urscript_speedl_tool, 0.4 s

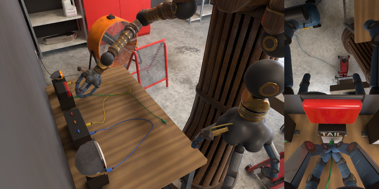R -402 838 1032, -64 67 -37, 6 53 85, 6, tips 0 -13 177, 12 0 177, 1 12 178, -13 -2 177. L 257 543 366, 1 100 0, -89 0 45, 195, tips 0 110 179, 110 0 179, 0 -110 179, -110 0 179. Camera 898, -1 63 77, 100 1 0

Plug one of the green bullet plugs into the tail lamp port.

speedl(in_tool([0.001, -0.003, 0.003, 0.00, 0.00, 0.00]), a=5) # right
rq_move(255) # right
set_thumb([0.000, 0.000, 0.000]) # right
set_index([0.000, 0.000, 0.000]) # right
set_middle([0.000, 0.000, 0.000]) # right
set_ring([0.000, 0.000, 0.000]) # right
speedl(in_tool([0.000, 0.000, 0.000, 0.00, 0.00, 0.00]), a=5) # left
rq_move(0) # left
set_thumb([0.000, 0.000, 0.000]) # left
set_index([0.000, 0.000, 0.000]) # left
set_middle([0.000, 0.000, 0.000]) # left
set_ring([0.000, 0.000, 0.000]) # left
